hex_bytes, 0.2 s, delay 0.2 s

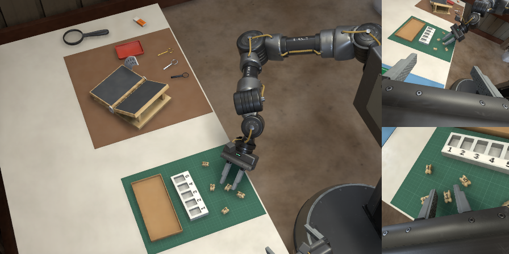R 96 1575 938, -37 71 -59, -84 1 54, 33. L 232 1339 623, -38 48 79, 87 -9 48, 110. Camera 2413, -1 80 60, 100 2 0

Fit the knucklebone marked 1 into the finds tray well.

7DE7FC8167F080D7F2C03800800800800800800000
